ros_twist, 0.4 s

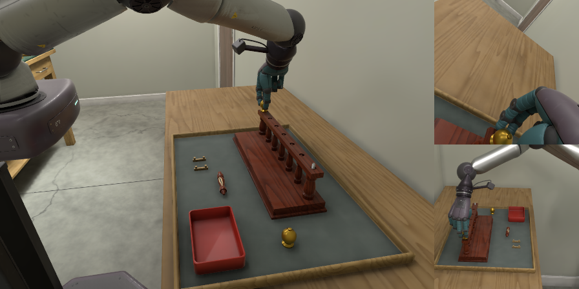R 641 151 989, 0 -2 -100, 12 99 -2, 17, tips 14 30 124, 25 62 125, 7 63 125, -10 41 62, -21 40 56. Base. Camera 393 -568 1265, 13 87 -48, 99 -16 -2

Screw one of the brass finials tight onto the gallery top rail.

twist: {linear: {x: -0.001, y: 0.002, z: -0.005}, angular: {x: 0.00, y: 0.01, z: -1.69}}
gripper: {position: 0.002}
thumb: {thumb_x: 0.000, thumb_y: 0.000, thumb_z: 0.000}
index: {index_x: 0.000, index_y: 0.000, index_z: 0.000}
middle: {middle_x: 0.000, middle_y: 0.000, middle_z: 0.000}
ring: {ring_x: 0.000, ring_y: 0.001, ring_z: -0.008}
little: {little_x: -0.001, little_y: -0.001, little_z: -0.005}
cmd_vel: {linear: {x: 0.000, y: 0.000}, angular: {z: 0.000}}
